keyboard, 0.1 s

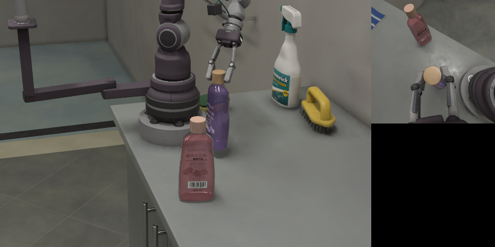R 80 442 1270, -25 77 -59, -92 0 39, 29. Camera 639, 1 40 91, 100 -1 0

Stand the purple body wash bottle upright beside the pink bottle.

> r1 x29
